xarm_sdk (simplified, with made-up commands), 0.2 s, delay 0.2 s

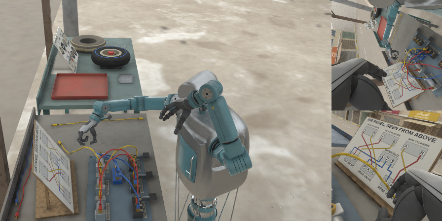R 582 -294 957, 5 44 -90, 97 18 15, 13, tips 17 27 107, 17 67 108, 6 44 74. L 387 276 1392, 58 5 -81, 0 100 6, 96, tips 15 12 123, 21 -106 124, 4 -106 125. Base. Camera 935 1397 2153, -37 -79 -49, -92 39 7
right.set_servo_cartesian([581.9, -293.6, 957.0, 170.6, -24.7, 104.7])
right.set_gripper_position(119)
right.move_thumb(17.4, 27.1, 106.6)
right.move_index(17.2, 67.3, 107.8)
right.move_middle(5.8, 43.8, 73.8)
left.set_servo_cartesian([387.3, 276.2, 1392.5, 175.5, 35.6, 177.3])
left.set_gripper_position(850)
left.move_thumb(15.2, 12.0, 123.1)
left.move_index(21.2, -105.7, 124.2)
left.move_middle(4.1, -106.3, 125.3)
base.move(0.0, 0.0, 0.0)

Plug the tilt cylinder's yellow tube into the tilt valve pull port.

right.set_servo_cartesian([623.0, -376.0, 938.7, 174.5, -3.8, 102.9])
right.set_gripper_position(117)
right.move_thumb(17.9, 26.8, 106.5)
right.move_index(16.9, 66.3, 107.4)
right.move_middle(5.7, 43.9, 74.1)
left.set_servo_cartesian([387.6, 276.5, 1392.0, 175.6, 35.6, 177.3])
base.move(0.1, 0.1, 0.0)
